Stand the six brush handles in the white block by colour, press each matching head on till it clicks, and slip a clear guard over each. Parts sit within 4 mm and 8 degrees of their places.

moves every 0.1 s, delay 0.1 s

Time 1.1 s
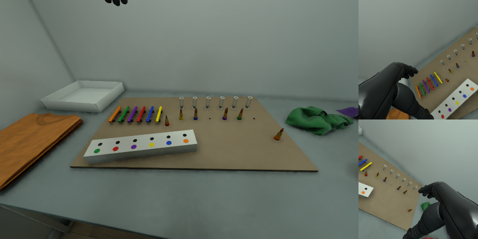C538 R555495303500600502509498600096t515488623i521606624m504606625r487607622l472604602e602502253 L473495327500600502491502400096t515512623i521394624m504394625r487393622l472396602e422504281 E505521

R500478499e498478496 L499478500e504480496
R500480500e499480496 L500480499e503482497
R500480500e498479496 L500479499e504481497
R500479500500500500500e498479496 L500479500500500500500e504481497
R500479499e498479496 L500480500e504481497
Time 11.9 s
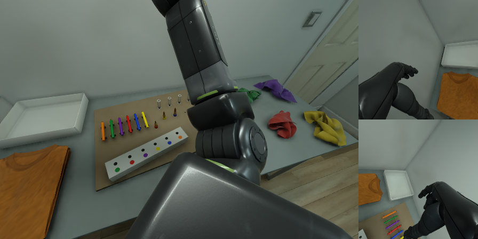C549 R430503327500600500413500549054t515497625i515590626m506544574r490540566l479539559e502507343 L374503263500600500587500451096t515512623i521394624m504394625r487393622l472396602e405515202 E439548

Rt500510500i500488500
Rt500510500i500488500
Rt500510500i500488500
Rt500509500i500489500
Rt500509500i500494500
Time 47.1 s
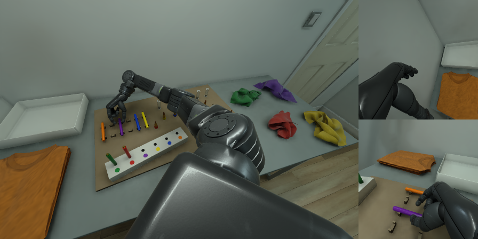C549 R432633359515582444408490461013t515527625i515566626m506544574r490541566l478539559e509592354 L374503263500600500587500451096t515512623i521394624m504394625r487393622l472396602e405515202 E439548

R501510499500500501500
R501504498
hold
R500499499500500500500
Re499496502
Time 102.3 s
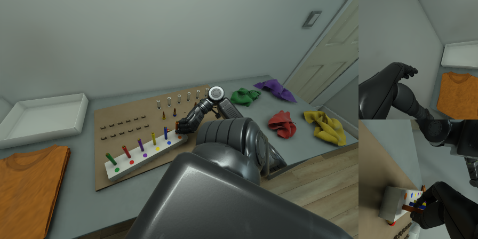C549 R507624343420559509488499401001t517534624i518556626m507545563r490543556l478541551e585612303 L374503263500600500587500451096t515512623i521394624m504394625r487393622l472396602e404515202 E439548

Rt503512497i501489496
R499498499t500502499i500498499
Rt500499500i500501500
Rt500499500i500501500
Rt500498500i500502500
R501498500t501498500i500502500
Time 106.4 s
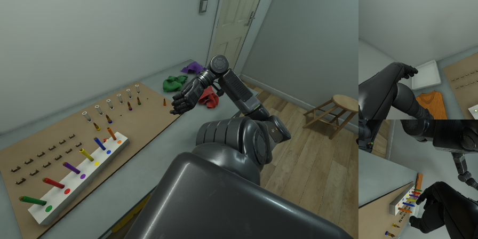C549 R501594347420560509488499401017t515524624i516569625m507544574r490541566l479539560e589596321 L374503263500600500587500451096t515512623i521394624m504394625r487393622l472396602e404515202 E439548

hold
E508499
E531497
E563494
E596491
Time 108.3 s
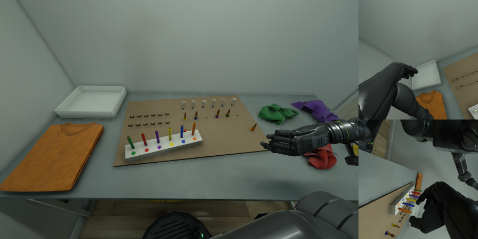C547 R580595317448560561423499436017t515524624i516569625m507544574r490541566l479539560e625597238 L429504343500600500529500404096t515512623i521394624m504394625r487393622l472396602e409516278 E483544

R495503505495502500500e499505507
R493505507493503500500e498507510
R490507509491504500500e497508514
R488508511489505500500e497509517
R486509512487506500500e496510520
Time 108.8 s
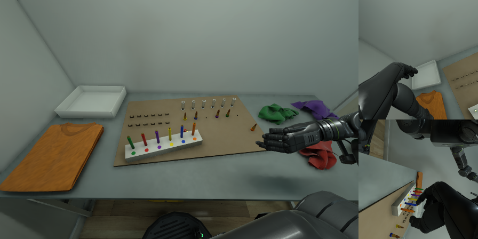C547 R577598319451565557421493440017t515524624i516569625m507544574r490541566l479539560e625599242 L429504343500600500529500404096t515512623i521394624m504394625r487393622l472396602e409516278 E483544

R484509514485507500500e495510524
R481509516484508499500e495508527
R479508517483509498500e494508530
R478507518482510496500e493507532
R476506519481511495500e492505535
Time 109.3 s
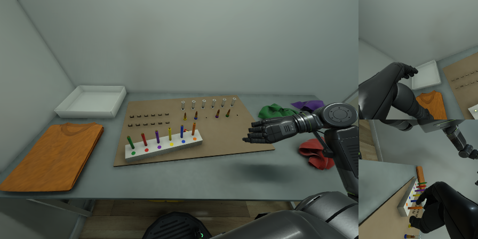C547 R570603326458579544414480453017t515524624i516569625m507544574r490541566l479539560e623603254 L429504343500600500529500404096t515512623i521394624m504394625r487393622l472396602e409516278 E483544

R475505520481512495500e493502536
R475503519481514494500e492500536
R475500520482516493500e492497536
R475498521483518492500e492493537 L499499499
R476497521484519491500e492491536
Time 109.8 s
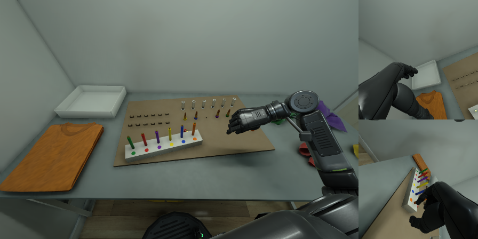C547 R558606335474594522404478481017t515524624i516569625m507544574r490541566l479539560e619604272 L429504343500600500529500404096t515512623i521394624m504394625r487393622l472396602e409516278 E483544

R477495521485521491500e492488535
R479493521486523491500e493485533
R482492521488525491500e494482531
R484491522491526492500e495480528
R487489522493526493500e496479525
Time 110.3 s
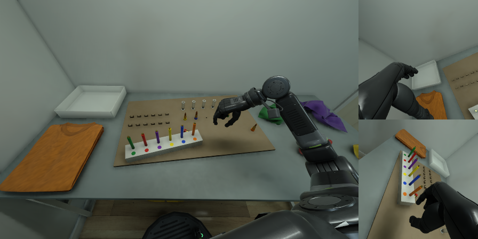C547 R549605346494600502403494522017t515524624i516569625m507544574r490541566l479539560e616597290 L429504343500600500529500404096t515512623i521394624m504394625r487393622l472396602e410516278 E483544

R489488522495527494500e496478522
R492487521497528494500e498477519
R495487521499527496500e499476516
R497487521500526497500e499477514
R499486521501526498500e500478512
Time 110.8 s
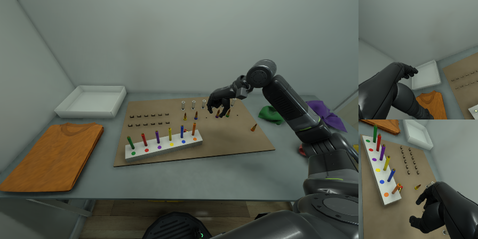C547 R545600357504600493423507563017t515524624i516569625m507544574r490541566l479539560e614586301 L429504343500600500529500404096t515512623i521394624m504394625r487393622l472396602e410516278 E483544

R501486519502524499500e501479509
R502487517503522500500e501482507
R503487516504520501500e501483505
R504488514504518501500e501485504
R504489511504515501500e500488503
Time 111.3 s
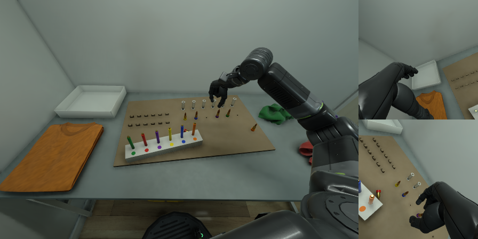C547 R545594367503600495454506589017t515524624i516569625m507544574r490541566l479539560e614575306 L429504343500600500529500404096t515512623i521394624m504394625r487393622l472396602e410515277 E483544

R503491509503512501500e501490502
R503493507503509501500e501492501
R502494505502506501500e502494500
R501495502501503501500
hold
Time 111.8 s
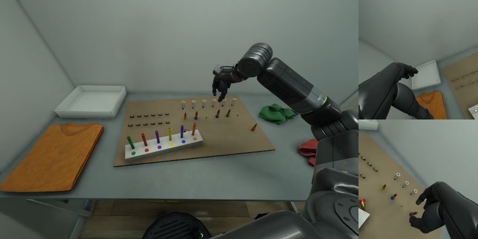C547 R547590372500600500473500596017t515524624i516569625m507544574r490541566l479539560e614571307 L429504343500600500529500404096t515512623i521394624m504394625r487393622l472396602e410516277 E483544

hold
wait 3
R499499497
hold
hold
hold
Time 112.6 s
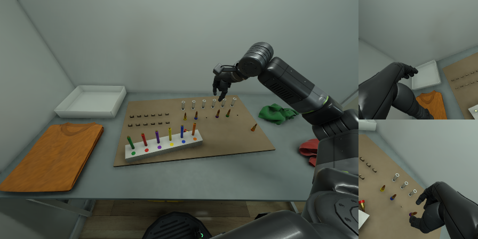C547 R547590372500600500473500596017t515524624i516569625m507544574r490541566l479539560e614570307 L429504343500600500529500404096t515512623i521394624m504394625r487393622l472396602e410516277 E483544

R494503497500501499500t500501500i500498500
R488509496499503498500t500504499i500497499
R479518495497507496500t500501500i499500500
R473524494495511493500t500504500i500498500
R468530493493514491500t501510498i501491498m500500497r500500498l500500498
R466532492493516490500t500499500i500500501m499500500r500499500l501500500
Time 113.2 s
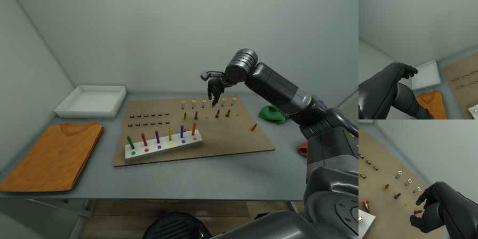C547 R540597371505600495482505598014t515527624i515568625m507544574r490541566l479539560e607574312 L429504343500600500529500404096t515512623i521394624m504394625r487393622l472396602e409516278 E483544

R465533492492517490500l500500501
R465533492492517490500i499505501l500500501e450512523
R465534492492517490500m500500501r500500501e451502521
R467534492493516490500e454493519
R470532493493515490500e457491516
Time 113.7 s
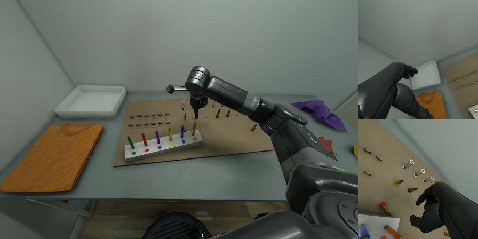C547 R524614366517596478513520597014t515526624i515567625m506544574r490540566l479539560e584580324 L429504343500600500529500404096t515512623i521394624m504394625r487393622l472396602e410516277 E483544

R475530494494514491500e459491513
R482525496496510494500e470492508
R489518497498505498500e484494504
R495509498e494497502
hold
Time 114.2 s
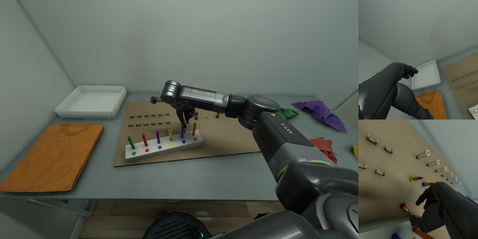C547 R514628364524591466535525590015t515526624i515567625m506544574r490540566l479539560e568576330 L429504343500600500529500404096t515512623i521394624m504394625r487393622l472396602e410516277 E483544

R501499499
hold
hold
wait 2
R501499500
hold
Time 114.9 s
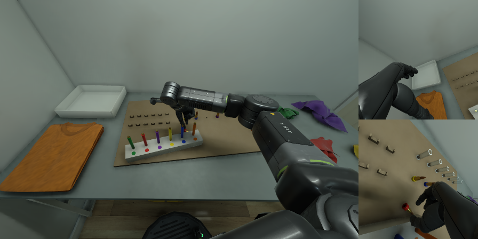C547 R513629364523591465534526590015t515526624i515567625m506544574r490540566l479539560e568575330 L429504343500600500529500404096t515512623i521394624m504394625r487393622l472396602e410515277 E483544

hold
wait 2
R500500499
R500505498500501499500
R500511498
R500518498500502499500
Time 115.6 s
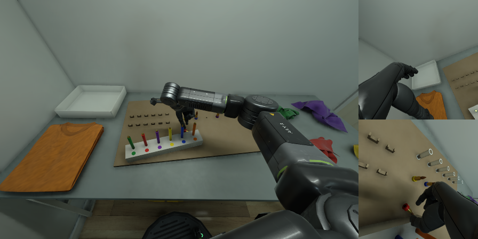C547 R513630364524591465535525590015t515526624i515567625m506544574r490540566l479539560e568576330 L429504343500600500529500404096t515512623i521394624m504394625r487393622l472396602e410515277 E483544

R500522498
R500520498
R500515499500500500500
R500508499
hold
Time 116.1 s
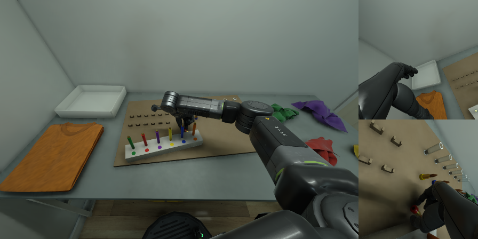C547 R513639364524591465537525589014t515526624i515567625m506544574r490540566l479539560e566580329 L429504343500600500529500404096t515512623i521394624m504394625r487393622l472396602e410515277 E483544

hold
Ri500502501
hold
Rt500504500i500497501
hold
R500502498t500504500i501496500
Rt500504500i501494500
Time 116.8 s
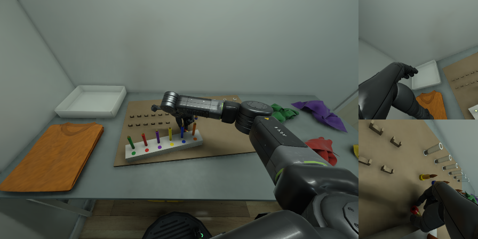C547 R513639364524591465537525590011t515529624i515565626m506543574r490540566l479539560e566580329 L429504343500600500529500404096t515512623i521394624m504394625r487393622l472396602e410516278 E483544

Ri501494500
Rt500503500i501493499
Rt500499500i501491499
hold
Rt500504499i501494498m500500499r500500499
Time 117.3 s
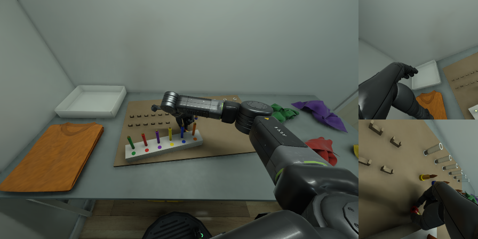C547 R513639364524591465537525590006t515531624i515561626m506543574r490540566l479539560e566580329 L429504343500600500529500404096t515512623i521394624m504394625r487393622l472396602e410515277 E483544

Rt500509498i501493497m500500497r500500497l501500497
Rt501510498
Rm500500497r500500497
Rt501507498i501493498m500500497r500500497l501500497
Rm500500497
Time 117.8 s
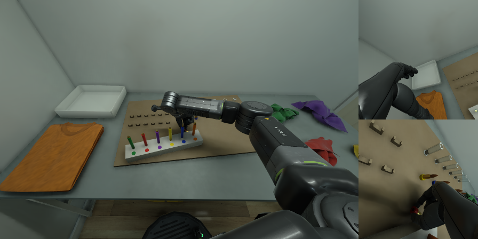C547 R513639364524591465537525590004t515532624i516559625m506544572r490540563l479539557e566580329 L429504343500600500529500404096t515512623i521394624m504394625r487393622l472396602e410515277 E483544

Rt501507498m500500497r500500497
R500500498m500500497r500501497l500501498
R499496500
R500489502m500500497
R508481510i501494498r500501499l500501499
